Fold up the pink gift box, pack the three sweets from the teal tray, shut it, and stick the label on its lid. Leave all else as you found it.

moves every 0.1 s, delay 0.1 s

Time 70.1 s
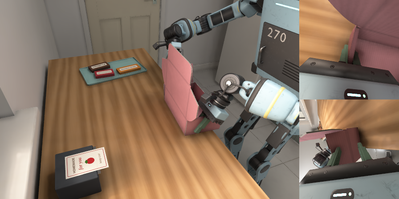C536 R535617451499555417485582555059e583596556 L547640387452587486473500596009e631591344

R505515457508503505500
R495515478521507512500
R491516489527508516500
R490518492529507517500
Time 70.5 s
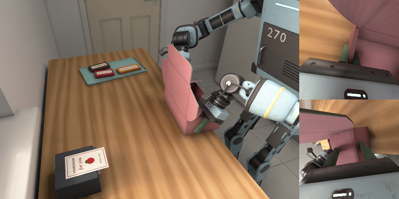C536 R535623438483572433478563574067e576597544 L547640387452587486473500596009e631591344

R492519495529506516500
R494517498529505516492
R496516501528503514500
R496515503525501512485
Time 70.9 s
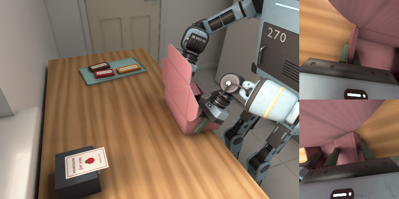C536 R534629437459586469474521594059e570595528 L547640387452587486472500596009e631591344

R496516504519500507500
R497516505512500503490
R496513509506500501500
R496508508501500499490
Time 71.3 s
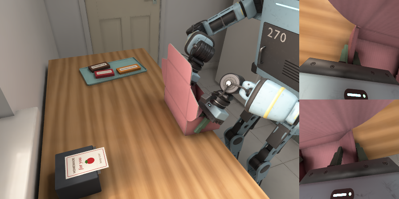C536 R533634439452587487473500596040e569595523 L547640387452587486472500596009e631591344

R496504509500500499482
R496500507500500500477
R496500505 L498516499
R496501504
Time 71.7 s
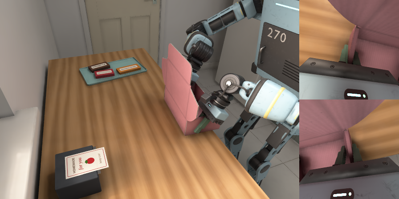C536 R532634442452587486473501596013e569595526 L547640387452587486473500596009e631591344

hold
R498503499
R498507500
R498513502e501500502
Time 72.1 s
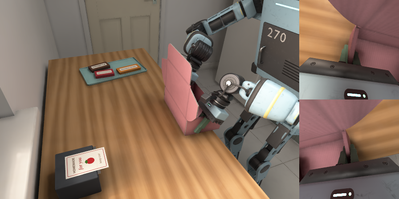C536 R532634442452587486473500596009e569595526 L547640387452587486473500596009e631591344

R498520502501500499500
R498527503
R498531503
R497528503501500499503
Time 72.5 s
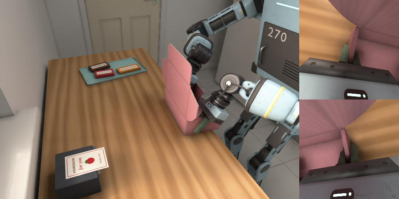C536 R532639442452587486473500596010e570595526 L547640387452587486473500596009e631591344

R497525503501500499497
R497526503501500500496
R496525502
R496526502501500501503
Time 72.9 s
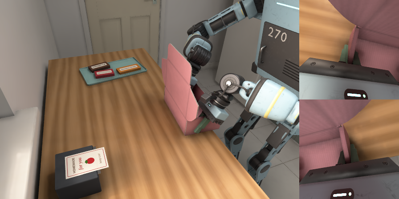C536 R533640442454588487473500596013e570596526 L547640387452587486473500596009e631591345

R496527501
R495527500
hold
hold
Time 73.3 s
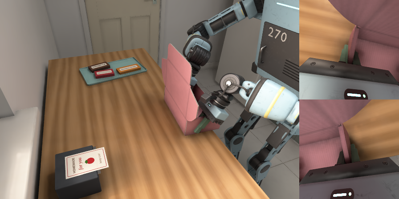C536 R533641442456589487472501596012e570596525 L547640387452587486473500596009e631591345

hold
R493516501500501505494 L496513500500500502505
R491507501500501505487 L495510500500501502490
R491504501500501506500 L495506500
R490501499 L495504500
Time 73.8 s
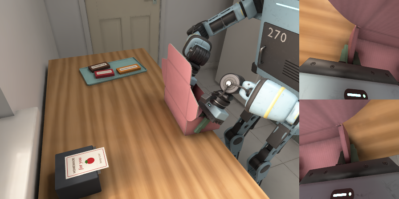C536 R533641443457589488473500596009e570596525 L547640387452586486473500596009e631592344

R486499501 L491502502500500502500
R481498504499500504500 L487501505
R472499508499500503500 L479502509500500500500
R464501511500499502500e495490505 L471503513500499498500
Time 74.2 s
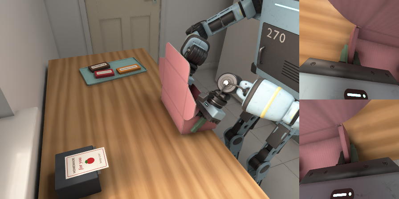C536 R527639443454588486471500596009e569594526 L542639388449585485472500596009e627591348

R457503513500499501500e494488503 L464503515500498498500
R454503514500499501500e494490500 L461503515501498498500
R456503514500499501500e495491498 L463503515501499498500
R463504512 L469503513500499498500
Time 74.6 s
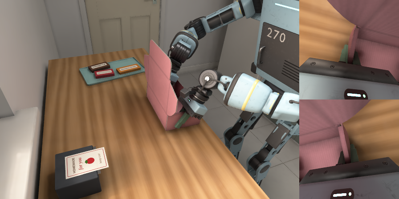C536 R508639449455588485468500595009e566589527 L525639394450585483468500595009e615588362

R472503509500500502500 L477503510500499499500
R482505506500501502510 L485505507501500499510
R492505503500501501504 L494505503501500499504
R498504501500501501508 L499504501501500499506
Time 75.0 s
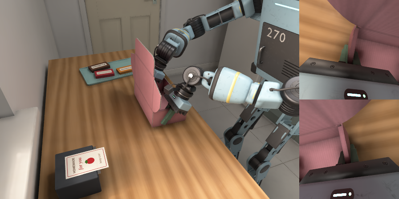C536 R497639452454587483466500594018e565587525 L516639397450585482466500594014e610586371

R501503500 L501502501
R504498501500501501505 L503497502500501499508
R514479504 L513477505e502494485
R525458508500500500500 L525457508502499500500e505489476
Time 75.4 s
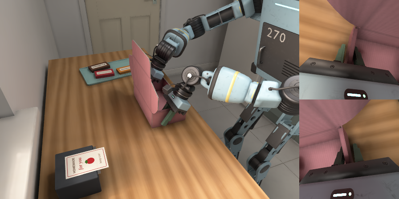C536 R498638452453587484467500594025e564587528 L517637398451586483467500594025e611585368

R531449513501499497500 L536452507509494498500e509491474
R533453519502499494514 L540455506517488495500e511496475
R534470531505497489500 L540467502522484493500
R533486543507495484513 L536477499524483493503
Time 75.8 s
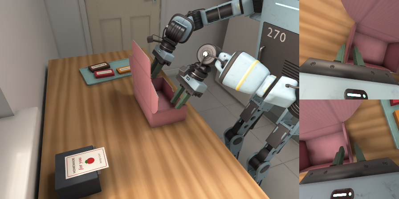C536 R511617460458590485466500594039e564579540 L532616401456589492456485588025e616583356

R526492554508495482500 L535481497526482493500
R518496559508495482510e510483535 L534483496526482492500
R511498562507495484500 L534485495526482492500
R505499563506496486508 L533486495526481492504
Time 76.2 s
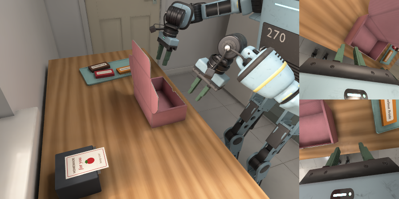C536 R521613484482598494458498591061e568572555 L547607399464592517432462563028e626589349

R501501563505496487500 L532488494526481492500
R499500558505497488500 L531488493526482493500
R499500536503498493500 L530489492526482493500e536517485
L529491491525482493503
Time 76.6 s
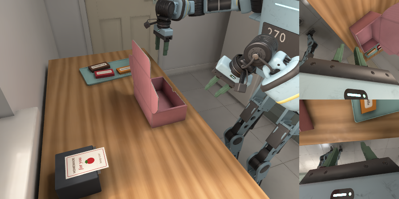C536 R520612509500600500453500589069e573568565 L562601397464584542415452523032e640598342

R500501500 L527492489525483493500
L526493488525483493500
R500501500 L524494487525483493500
L523495486525482493504
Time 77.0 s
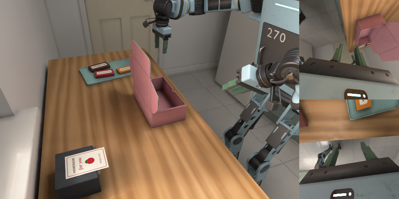C536 R520612510500600500453500588069e574568565 L574597392458568560410460481035e659605339

L522496484526482493500
L520497483525482494500
L518499481525482493500e545517516
L515500482523484494500e538516519
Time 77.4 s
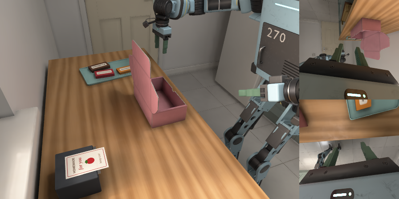C536 R521613510500600500453500588069e574568565 L584595384443544569420488442039e680612343

L508500488515490496500
hold
L499500500
hold
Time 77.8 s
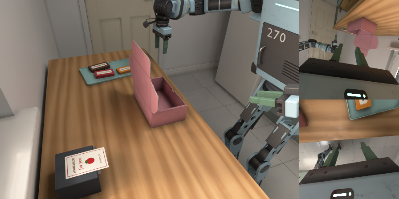C536 R521613510500600500453500588069e573568565 L586595381438537569425499434039e686615346

hold
hold
hold
R501500499 L500500500
hold
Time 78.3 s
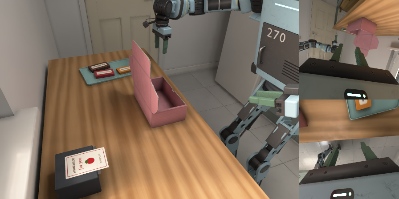C536 R521613510500600500453500588069e573568565 L586595381438537570425498434039e686615346

hold
hold
B503499500
B513496500
L499500500 B527491500
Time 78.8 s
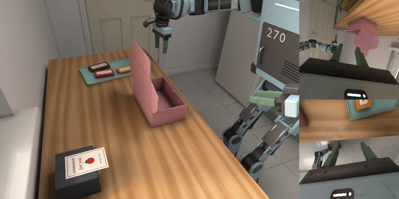C536 R518612510500600500453499588069e571568565 L584594381438537569425498434039e684615346

B541487500
B550484500
B554482500
B554482501
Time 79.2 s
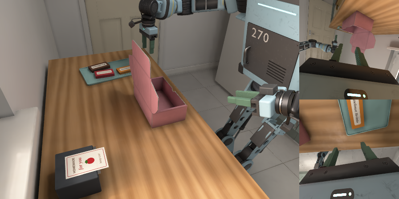C536 R497613509500600501453500588069e550568564 L562595380438537569425498434039e662615345

B550484501
B541487500
B531490500
R503498500500500500500 B517494500
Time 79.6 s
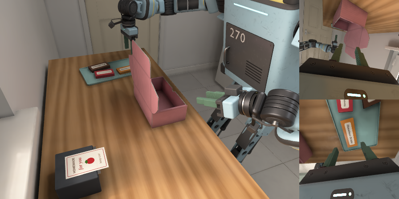C536 R476613508501600501453500588069e529568564 L542595379438537569425499434039e642615345

hold
hold
hold
hold
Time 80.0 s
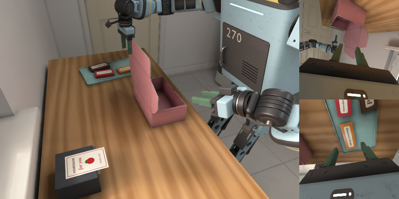C536 R476612509500600500453500588069e528568564 L542594380438537569425498434039e641615345

hold
hold
hold
hold
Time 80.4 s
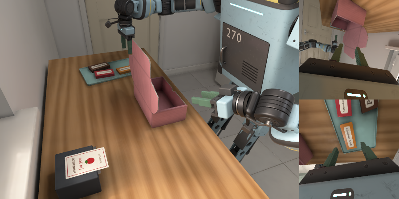C536 R476612509501600500453500588069e528568564 L541595379438537569425498434039e641615345

hold
hold
R500517501
R501533501
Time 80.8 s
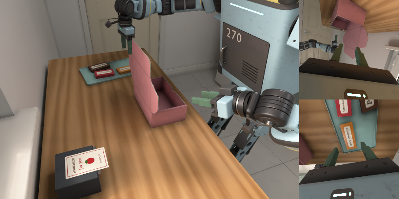C536 R476618509501600501453500588069e528569564 L541595379438537569425498434039e641615345

R501540501
R500537501499500501500
R500533500
R500528500
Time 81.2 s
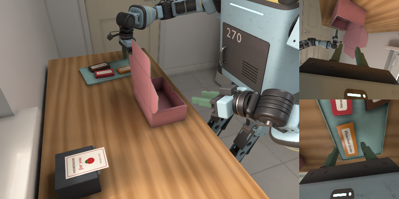C536 R476632509500600500453500588069e531575564 L541595379438537569425498434039e641615345

R500522500
R500516500
R500511500
R500508500500500500497
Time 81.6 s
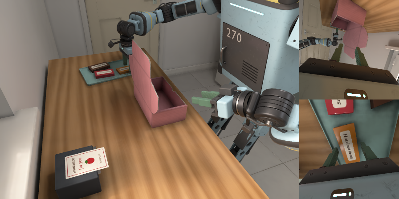C536 R476640509500600500453500588069e531578563 L541595379438537569425498434039e641615345

R500504500
R500502500500500500497
hold
R500500500500500500497
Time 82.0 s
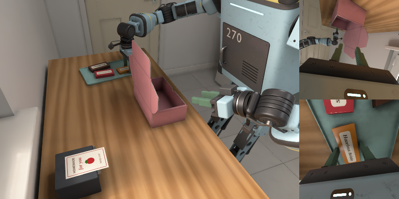C536 R476641509500600500453500588063e531578562 L541595379438537569425498434039e641615345

hold
R500500500500500500497
hold
R500500500500500500497
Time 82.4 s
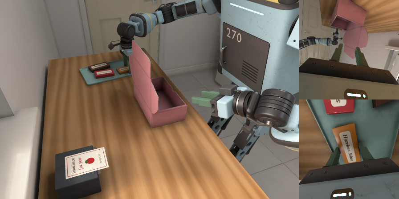C536 R476641509500600500453500588057e531578562 L541595379438537569425498434039e641615345

hold
R500500500500500500497
hold
R500499500
R500494500
R500485500
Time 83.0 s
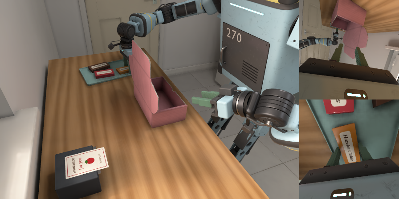C536 R476640509500600500453500588054e531578563 L541595379438537569425498434039e641615345

R500467500
R501450499500499500500
R506443494500494500500e494478503
R512448488500487500500
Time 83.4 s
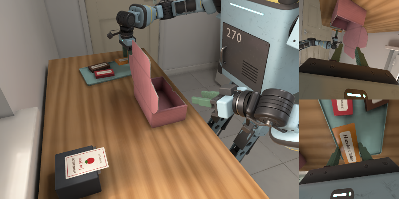C536 R477620508500600500449500586054e530571564 L541595380438537569425498434039e641615345

R519466482501480500500
R525486477501474499500
R529497474500471499500
R532500474500471500500
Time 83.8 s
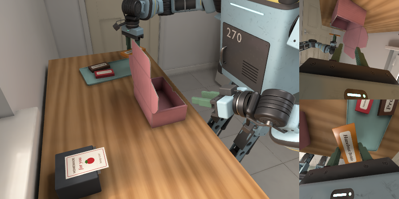C536 R487611499500600500421500562054e528569563 L541595379438537569425498434039e641615345

R534501471500471500500
R532502468500471499500
R528502464500471499500
R524502459500472500500
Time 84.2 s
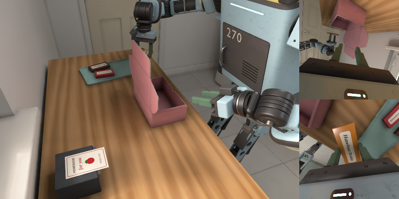C536 R502612485500600500402500521054e525572557 L541595380438537569425498434039e641615345

R521503453500477500500e480499465
R519503447500482500500e479496457
R517503444500486500500e481497451
R517504444499487500500e483494450
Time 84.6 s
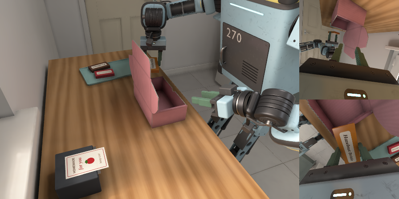C536 R510613462500600500400500491054e516572538 L541594379438537569425498434039e641614345

R516506444499487499500e487497448
R514505445500488500500
R513505444500488500500
R511506448500489500500
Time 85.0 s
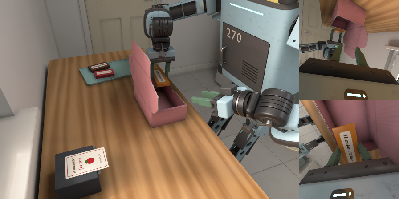C536 R517616438500600501404500472054e513572514 L541595379438537569425498434039e641615345

R507503468499493500500
R502500491
hold
hold
